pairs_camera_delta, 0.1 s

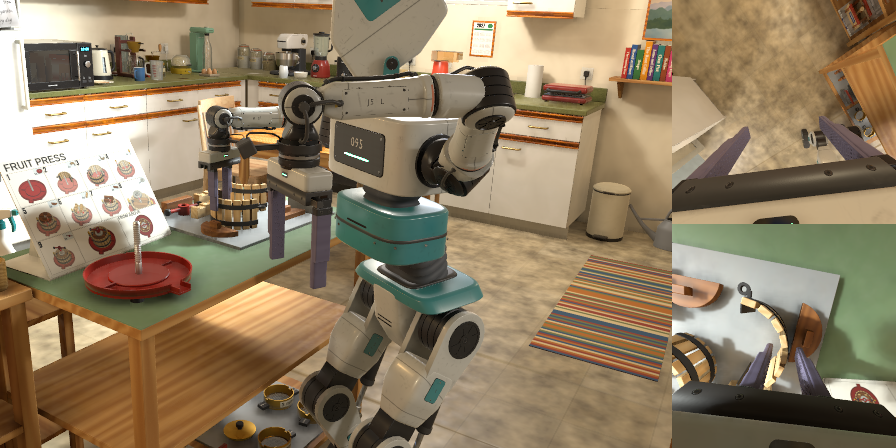R -342 -57 1933, -4 95 31, -55 24 -80, 42. L -64 66 1053, -4 95 30, -53 -28 80, 128. Base. Camera 630, 4 -95 -30

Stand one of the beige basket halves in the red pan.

R: position x=+0 y=+0 z=+0 rotation rx=+0.0 ry=+0.0 rz=+0.1 grip=-40 | L: position x=+0 y=+0 z=+0 | base forward=+0 left=+0 turn_left=+0.0
